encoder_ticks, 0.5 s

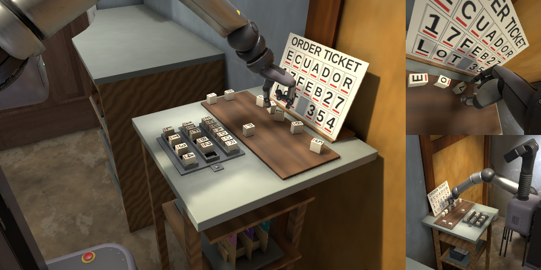R joints 120 -18 -2 72 -38 -26 80, 640 -79 860, 1 1 -100, 87 -50 0, 22, tips 12 16 105, 13 63 105, 6 37 62, -8 33 56. Torso joints 731. Base. Camera 210 -701 1261, 28 78 -55, 93 -36 -2
3414,1839,2027,2866,1612,1757,2955,22,12,16,105,13,63,105,6,37,62,-8,33,56,731,0,0,2048

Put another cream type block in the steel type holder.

3359,1840,2043,2761,1597,1630,3036,22,12,15,105,13,63,105,6,37,62,-8,33,55,730,0,0,2048
